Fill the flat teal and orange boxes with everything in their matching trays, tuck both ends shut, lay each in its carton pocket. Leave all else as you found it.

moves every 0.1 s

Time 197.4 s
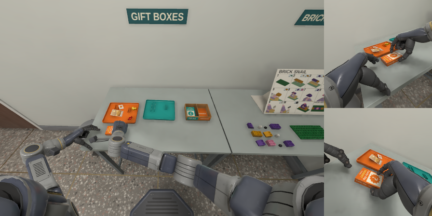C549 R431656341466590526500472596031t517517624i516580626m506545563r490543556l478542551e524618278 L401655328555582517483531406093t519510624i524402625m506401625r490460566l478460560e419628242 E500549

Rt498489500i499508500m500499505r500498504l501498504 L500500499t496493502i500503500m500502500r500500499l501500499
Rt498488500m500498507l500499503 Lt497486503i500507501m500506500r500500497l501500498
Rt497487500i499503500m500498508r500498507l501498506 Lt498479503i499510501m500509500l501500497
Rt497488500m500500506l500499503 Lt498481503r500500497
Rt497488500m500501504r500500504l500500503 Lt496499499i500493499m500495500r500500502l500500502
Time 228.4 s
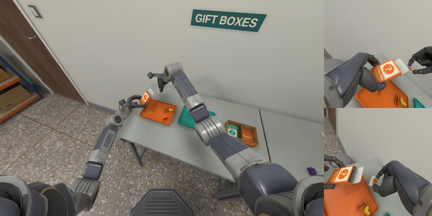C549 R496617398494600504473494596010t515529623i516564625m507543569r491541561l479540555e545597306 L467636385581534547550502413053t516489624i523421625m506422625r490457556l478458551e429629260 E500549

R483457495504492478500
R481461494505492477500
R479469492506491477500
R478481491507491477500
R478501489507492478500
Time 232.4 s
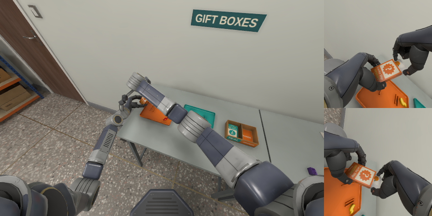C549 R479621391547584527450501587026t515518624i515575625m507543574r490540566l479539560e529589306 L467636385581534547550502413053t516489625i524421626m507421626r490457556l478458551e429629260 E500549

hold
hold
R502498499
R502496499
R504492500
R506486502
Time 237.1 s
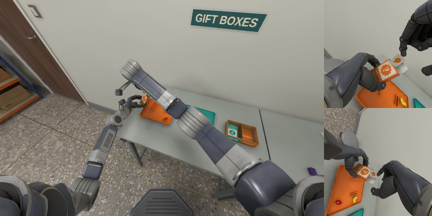C549 R475609380546586520441513580026t515518624i515575625m507543574r490540566l479539560e528585308 L467636385581534547550502413053t515489624i524421626m506421626r490457556l478458551e429629260 E500549

hold
hold
R503496498t500492500i499508500
R504493498t500484500i499517500
R505491498t500477500i500523500
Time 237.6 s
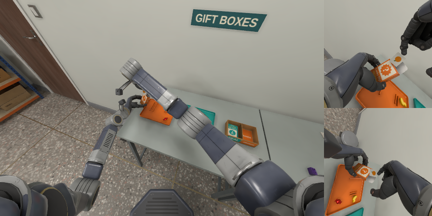C549 R476608380546586520441513580037t515511625i515583625m507543574r490540566l479539560e528585308 L467636385581534547550502413053t515489624i524421626m506421626r490457556l478458551e429629260 E500549

R506492498t501478499i501520499
R507493499t501485498i501514498
R508493499t500493498
R508495499
R508497499
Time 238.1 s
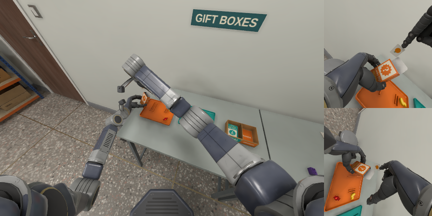C549 R479605380546586520441513580071t515488623i515605624m507543574r490540566l479539560e530585309 L467636385581534547550502413053t515489624i524421626m506421626r490457556l478458551e429629260 E500549

R508499499
R509500499
R508501498
R507502498
R506502498
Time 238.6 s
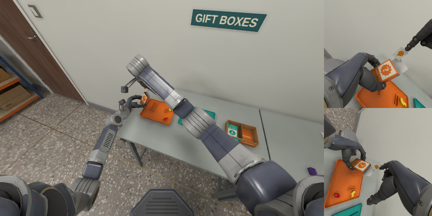C549 R483605380546586520441513580072t515488623i515605624m507543574r490540566l479539560e533587309 L467636385581534547550502413053t515489624i524421626m506421626r490457556l478458551e429629260 E500549

R505501498
R505501498
R505501497
R504501497
R503501497
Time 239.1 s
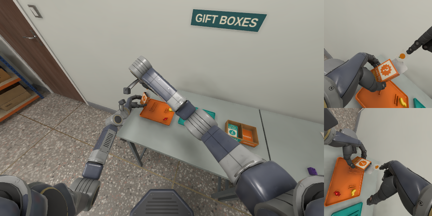C549 R485606379546586520441513580072t515488623i515605624m507543574r490540566l479539560e535589308 L467636385581534547550502413053t515489624i524421626m506421626r490457556l478458551e429629260 E500549

R503501496
R503501496
R503501497
R502501497
hold
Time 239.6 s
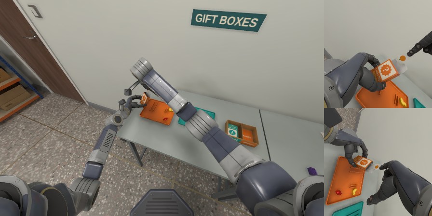C549 R486607378546586520441513580072t515488623i515605624m507543574r490540566l479539560e536590308 L467636385581534547550502413053t515489624i524421626m506421626r490457556l478458551e429629260 E500549

hold
hold
hold
hold
hold
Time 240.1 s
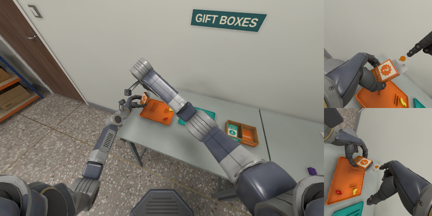C549 R486607378546586520441513580072t515488623i515605624m507543574r490540566l479539560e536591308 L467636385581534547550502413053t515489624i524421626m506421626r490457556l478458551e429629260 E500549

hold
hold
Lt500489499m500506498
hold
hold
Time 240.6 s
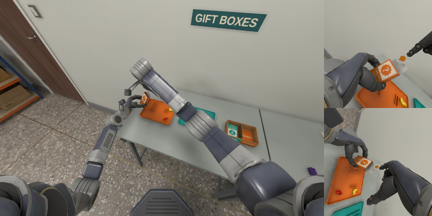C549 R486607378546586520441513580072t515488623i515605624m507543574r490540566l479539560e536591308 L467636385581534547550502413052t515489624i524421626m507422625r490457556l478458551e429629260 E500549

hold
hold
hold
hold
hold
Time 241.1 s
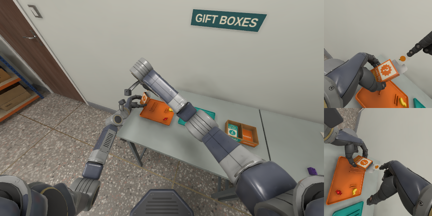C549 R486607378546586520441513580072t515488623i515605624m507543574r490540566l479539560e536591308 L467636385581534547550502413052t515489624i524421626m507422625r490457556l478458551e429629260 E500549

hold
hold
hold
hold
hold
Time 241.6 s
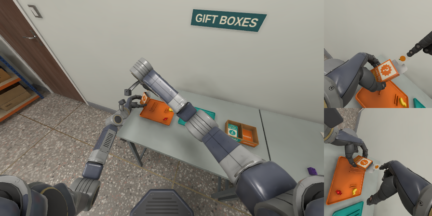C549 R486607378546586520441513580072t515488623i515605624m507543574r490540566l479539560e536591308 L467636385581534547550502413052t515489624i524421626m507422625r490457556l478458551e429629260 E500549

hold
hold
hold
hold
hold
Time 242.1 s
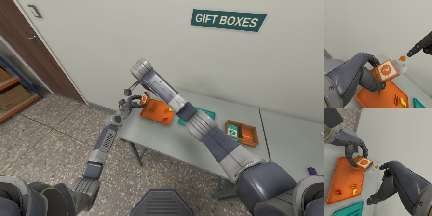C549 R486607378546586520441513580072t515488623i515605624m507543574r490540566l479539560e536591308 L467636385581534547550502413052t515489624i524421626m507422625r490457556l478458551e429629260 E500549

hold
hold
hold
hold
hold
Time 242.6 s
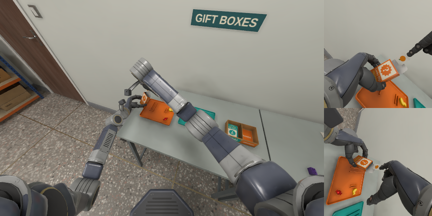C549 R486607378546586520441513580072t515488623i515605624m507543574r490540566l479539560e536591308 L467636385581534547550502413052t515489624i524421626m507422625r490457556l478458551e429629260 E500549

hold
hold
hold
hold
hold
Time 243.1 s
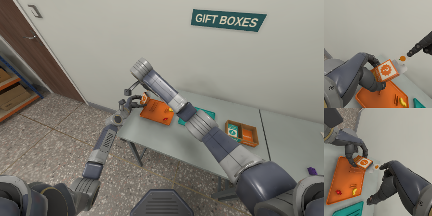C549 R486607378546586520441513580072t515488623i515605624m507543574r490540566l479539560e536591308 L467636385581534547550502413052t515489624i524421626m507422625r490457556l478458551e429629260 E500549

hold
hold
hold
hold
hold
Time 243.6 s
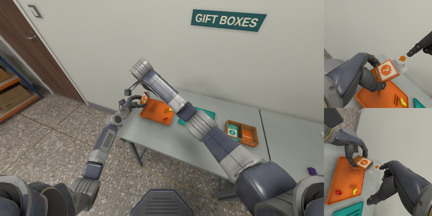C549 R486607378546586520441513580072t515488623i515605624m507543574r490540566l479539560e536591308 L467636385581534547550502413052t515489624i524421626m507422625r490457556l478458551e429629260 E500549

hold
hold
hold
hold
hold
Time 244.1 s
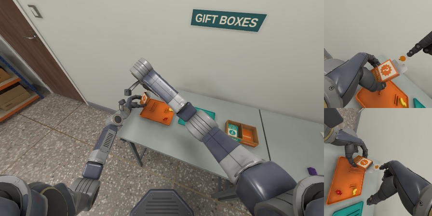C549 R486607378546586520441513580072t515488623i515605624m507543574r490540566l479539560e536591308 L467636385581534547550502413052t515489624i524421626m507422625r490457556l478458551e429629260 E500549

hold
hold
hold
hold
hold
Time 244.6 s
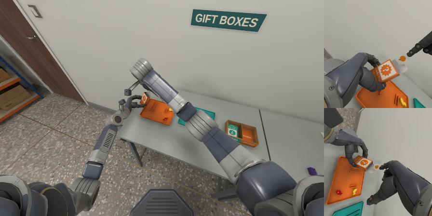C549 R486607378546586520441513580072t515488623i515605624m507543574r490540566l479539560e536591308 L467636385581534547550502413052t515489624i524421626m507422625r490457556l478458551e429629260 E500549

hold
hold
R500505496
R498511494
R496514493
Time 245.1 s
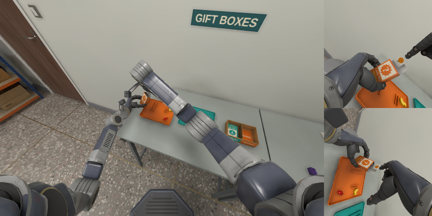C549 R485610377546586520441513580072t515488623i515606624m507543574r490540566l479539560e536592307 L467636385581534547550502413052t515489624i524421626m507422625r490457556l478458551e429629260 E500549

R495513494
R495512494
R494511494
R494510495
R495509496
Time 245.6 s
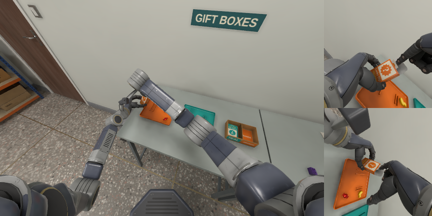C549 R482617374546586520441513580072t515488623i515606624m507543574r490540566l479539560e535595305 L467636385581534547550502413052t515489624i524421626m507422625r490457556l478458551e429629260 E500549

R497508496
R498508496
R498508497
R498509497
R498509497e501500500
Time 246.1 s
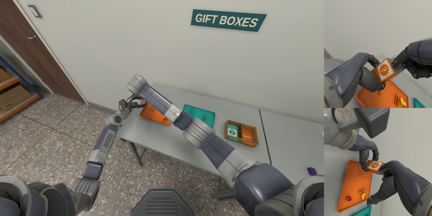C549 R480621373546586520441513580072t515488623i514606624m507543574r490540566l479539560e535597304 L467636385581534547550502413052t514489624i523421625m507421625r490457556l478458551e429629260 E500549

R497509497 Lt503489499
R497508497i502500500
R498509497
hold
R501502498
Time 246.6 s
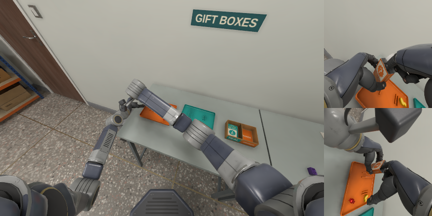C549 R478626372546586520441513580072t515488623i517606624m507543574r490540566l479539560e535598303 L468636385581534547550502413052t516489624i523421626m507421625r490457556l478458551e429629260 E500549

Ri499500500
Ri499499500
R501499499
Ri499499500
Ri499499500
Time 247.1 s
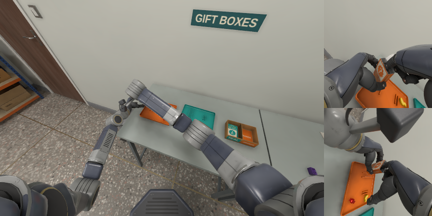C549 R478626372546586520441513580072t515488623i516606623m507543574r490540566l479539560e534598303 L467636385581534547550502413052t516489624i523421626m507421625r490457556l478458551e429629260 E500549

Ri499497500
Ri499496501 Lt499489499
Ri499494502
Ri499493502
Ri499492502
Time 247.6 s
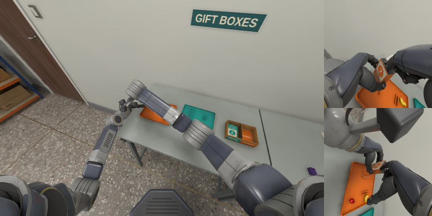C549 R478626372546586520441513580070t515488623i516603624m507543574r490540566l479539560e534598303 L468636385581534547550502413052t515489624i524422626m507421625r490457556l478458551e429629260 E500549

Ri499492502
Ri499492502
Ri499492502
hold
Ri499492501
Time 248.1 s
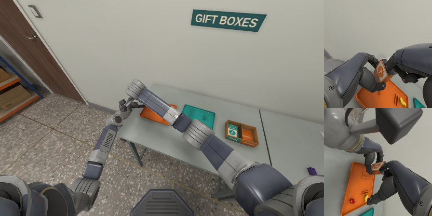C549 R478626372546587520441513580068t515488623i516599626m507543574r490540566l479539560e534598303 L468636385581534547550502413053t514490624i524422626m507422625r490457556l478458551e429629260 E500549

Ri499493501 Lt503488500m499505500
hold
hold
Ri499494501
hold
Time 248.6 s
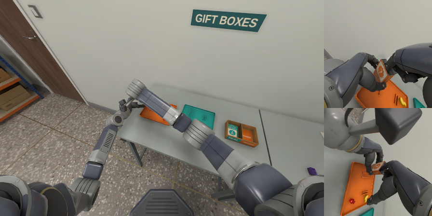C549 R478626372546587520441513580068t515488623i516597626m507543574r490540566l479539560e534598303 L468636385581534547550502413053t515490625i524423626m506422626r490457556l478458551e429629260 E500549

hold
hold
Ri498494501
hold
hold
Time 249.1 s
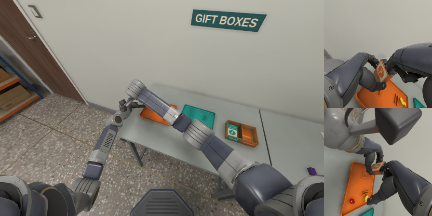C549 R478626372546587520441513579067t515488623i515597626m507543574r490540566l479539560e534598303 L468636385581534547550502413053t515490625i524423626m506422626r490457556l478458551e429629260 E500549

R502500499500501500500
hold
Ri499495501
hold
hold
